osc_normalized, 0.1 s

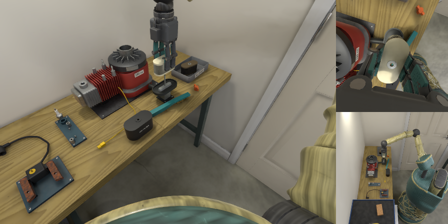R 677 -176 182, 0 0 -100, -87 -49 0, 42. Base. Camera 127 -23 501, 66 -20 -72, -29 -96 0

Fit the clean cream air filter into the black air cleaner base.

[0.003, -0.002, -0.075, 0.000, 0.000, 0.000, 0.29, 0.000, 0.000, 0.000]
